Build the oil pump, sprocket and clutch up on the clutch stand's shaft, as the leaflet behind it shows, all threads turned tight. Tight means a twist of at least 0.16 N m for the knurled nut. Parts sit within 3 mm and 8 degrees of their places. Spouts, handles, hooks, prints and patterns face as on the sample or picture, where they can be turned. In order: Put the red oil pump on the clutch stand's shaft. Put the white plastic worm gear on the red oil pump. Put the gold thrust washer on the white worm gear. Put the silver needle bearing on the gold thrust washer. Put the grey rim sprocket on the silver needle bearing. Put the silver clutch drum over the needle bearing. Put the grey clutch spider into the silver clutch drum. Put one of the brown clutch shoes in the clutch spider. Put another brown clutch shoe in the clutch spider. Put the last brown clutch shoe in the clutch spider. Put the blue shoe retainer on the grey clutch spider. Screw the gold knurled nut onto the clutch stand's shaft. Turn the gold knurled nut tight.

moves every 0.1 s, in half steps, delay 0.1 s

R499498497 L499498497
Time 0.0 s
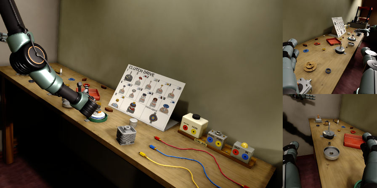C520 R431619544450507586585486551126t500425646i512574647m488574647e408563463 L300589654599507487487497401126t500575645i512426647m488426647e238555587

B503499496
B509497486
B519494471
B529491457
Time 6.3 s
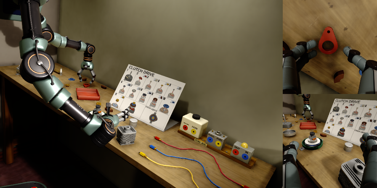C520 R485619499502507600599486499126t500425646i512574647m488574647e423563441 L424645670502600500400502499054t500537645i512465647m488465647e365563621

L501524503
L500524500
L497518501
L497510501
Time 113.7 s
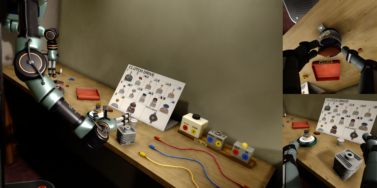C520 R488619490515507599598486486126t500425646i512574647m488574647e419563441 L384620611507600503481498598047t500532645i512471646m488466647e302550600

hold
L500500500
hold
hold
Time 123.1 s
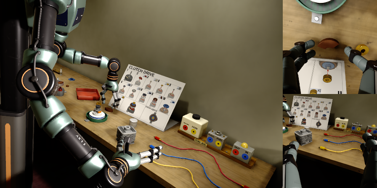C520 R518619435539507592591486462126t500425646i512574647m488574647e439563405 L477642577500600500416500554060t500539645i512462646m488462647e398572570

hold
hold
L499504497
L498512493
L498518493
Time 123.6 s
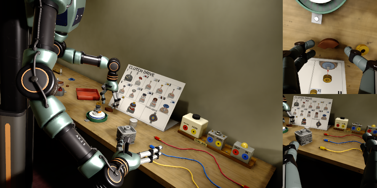C520 R518619435539507592591486462126t500425646i512574647m488574647e439563405 L477643576500600500416500554060t500539645i512462646m488462647e398572569

L498520495
L498518499
L497516501
hold
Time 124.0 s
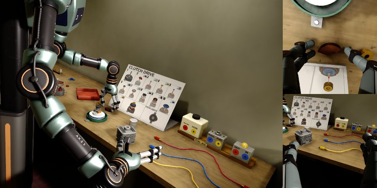C520 R518619435539507592591486462126t500425646i512574647m488574647e439563405 L477647575501600500416500554060t500539645i512462646m488462647e399573568

hold
hold
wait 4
L497498501t500495500i500505500m500505500
hold
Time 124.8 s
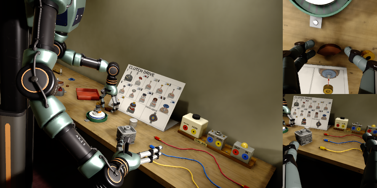C520 R518619435539507592591486462126t500425646i512574647m488574647e439563405 L476648575501600500416500554060t500539645i512462646m488462647e399573568

Lt500495500m500505500
Lt500495500i500505500m500501500
Lt500498500i500501500m500502500
Lt500497500i500502500m500503500
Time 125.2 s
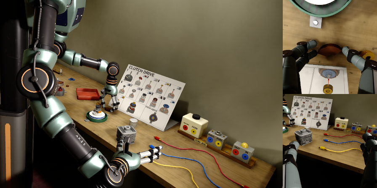C520 R518619435539507592591486462126t500425646i512574647m488574647e439563405 L476648575501600500416500554050t500534645i512467646m488465647e399573568

Lm500504499
Lt500496499i500503500m500506499
Lt500496499
hold
Lm500506499
L495486502i500501500
L492464506
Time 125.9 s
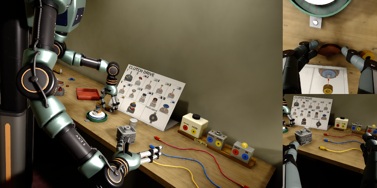C520 R518619435539507592591486462126t500425646i512574647m488574647e439563405 L476648575501600500416500554048t500533645i512470646m488466647e398573568

L486448510500496494500
L483442511504492482500
L482440511507488475500
L482442511509488469500
